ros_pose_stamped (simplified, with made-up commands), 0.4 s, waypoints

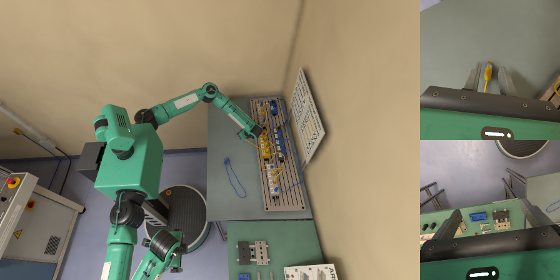R 299 -386 372, 0 0 -100, 0 100 0, 110. L 583 397 48, -45 54 -71, 77 64 0, 32. Base. Camera 527 -484 1298, -10 55 -83, 99 0 -12
right_pose: {position: {x: 0.2987, y: -0.3864, z: 0.3723}, orientation: {x: 0.000, y: 1.000, z: 0.002, w: 0.000}}
right_gripper: {position: 0.1100}
left_pose: {position: {x: 0.5833, y: 0.3974, z: 0.0477}, orientation: {x: -0.391, y: -0.838, z: -0.160, w: 0.346}}
left_gripper: {position: 0.0322}
base: {forward: 0.0000, left: 0.0000, turn_left: 0.000}

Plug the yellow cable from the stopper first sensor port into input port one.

right_pose: {position: {x: 0.2985, y: -0.3865, z: 0.3723}, orientation: {x: 0.000, y: 1.000, z: 0.002, w: 0.000}}
left_pose: {position: {x: 0.5821, y: 0.3981, z: 0.0179}, orientation: {x: -0.391, y: -0.838, z: -0.160, w: 0.346}}
base: {forward: 0.0000, left: -0.0001, turn_left: 0.000}
